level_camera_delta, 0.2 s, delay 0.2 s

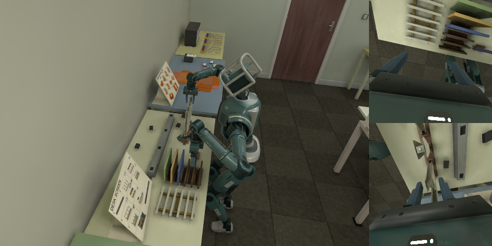R 97 1059 1767, 1 100 0, -99 1 15, 41. L 103 990 1062, 0 100 0, 16 0 99, 110. Base. Camera 1342, 3 58 81, 100 -5 0

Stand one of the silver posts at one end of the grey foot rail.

R501519500500500500500 B500500500
